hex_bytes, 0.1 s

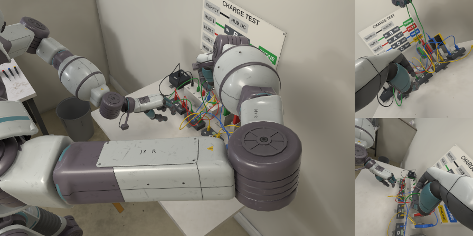R 97 746 856, 1 100 -1, -25 1 97, 0, tips 24 50 133, 28 65 135, 9 55 79. L -42 989 951, 53 82 21, -76 57 -30, 10, tips 21 -37 153, 23 -79 155, 8 -55 93. Base. Camera 1882, 0 73 69, 100 0 0

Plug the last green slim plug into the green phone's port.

82B7A68278028008E6FFF800800800800800800800800800800800800800800800EA3800800800800800800800800800800800800
